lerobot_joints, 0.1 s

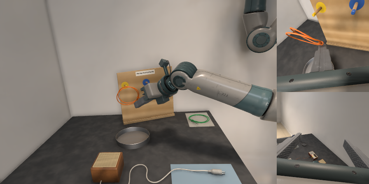R joints 46 -11 -9 134 -109 102 -6, 448 100 629, 8 98 -17, 99 -6 11, 128. L joints 10 -7 15 101 6 -53 150, 713 289 129, 85 2 -53, -9 -98 -18, 0. Torso joints 890. Camera 187 762 392, 71 -65 -28, -69 -71 -10
{"right_j1.pos": 46.1, "right_j2.pos": -11.3, "right_j3.pos": -8.5, "right_j4.pos": 134.1, "right_j5.pos": -108.7, "right_j6.pos": 101.7, "right_j7.pos": -6.2, "right_grip.pos": 100, "left_j1.pos": 9.9, "left_j2.pos": -7.3, "left_j3.pos": 14.7, "left_j4.pos": 101.2, "left_j5.pos": 6.1, "left_j6.pos": -52.7, "left_j7.pos": 149.7, "left_grip.pos": 0, "t1.pos": 890.3}

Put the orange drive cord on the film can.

{"right_j1.pos": 46.0, "right_j2.pos": -11.3, "right_j3.pos": -8.5, "right_j4.pos": 134.1, "right_j5.pos": -108.8, "right_j6.pos": 101.7, "right_j7.pos": -6.2, "right_grip.pos": 100, "left_j1.pos": 10.7, "left_j2.pos": -4.4, "left_j3.pos": 12.2, "left_j4.pos": 102.9, "left_j5.pos": 3.6, "left_j6.pos": -59.9, "left_j7.pos": 146.1, "left_grip.pos": 0, "t1.pos": 890.3}
